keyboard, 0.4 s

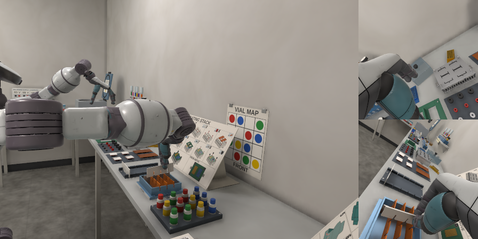R -44 350 957, -1 99 14, -30 -14 94, 0, tips 21 50 153, 25 67 154, 9 55 79. L -505 170 1591, 0 100 0, -84 0 -55, 119, tips 22 14 152, 30 -130 154, 6 -130 154. Base. Camera 458, 1 16 99, 100 -5 0

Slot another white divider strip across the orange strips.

R> f17
